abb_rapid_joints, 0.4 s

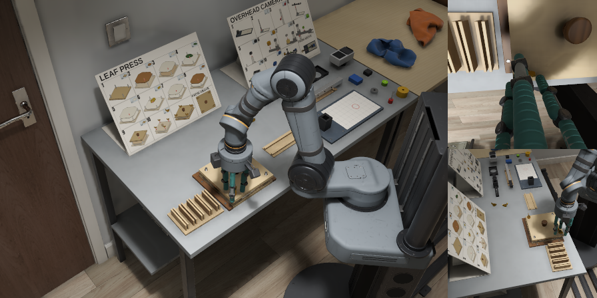R joints -8 27 10 142 -9 32 -23, 427 -52 861, 0 -1 -100, -6 -100 1, 44. Torso joints 691. Base. Camera 376 953 2057, 6 -70 -71, -100 -9 1
MoveAbsJ [-8.4,27.4,9.7,142.5,-8.7,31.9,-22.9], vmax, fine, tool0;
g_MoveTo 44.4;
Set_torso [691.3];
Set_base [0.0,0.0,0.0];

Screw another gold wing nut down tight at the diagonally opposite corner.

MoveAbsJ [0.1,13.0,8.6,144.5,-8.9,30.9,-67.0], vmax, fine, tool0;
Set_base [-0.1,0.0,0.0];
